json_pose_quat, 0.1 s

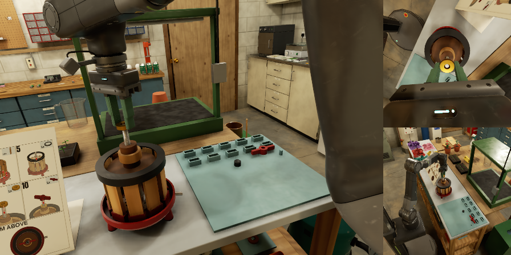R 514 297 275, 0 0 -100, 76 65 0, 35. Base. Camera -14 273 471, 88 -24 -41, -29 -96 -7
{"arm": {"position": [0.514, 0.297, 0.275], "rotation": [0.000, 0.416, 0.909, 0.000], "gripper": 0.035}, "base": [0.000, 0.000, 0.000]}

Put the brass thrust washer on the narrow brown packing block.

{"arm": {"position": [0.513, 0.297, 0.269], "gripper": 0.000}}
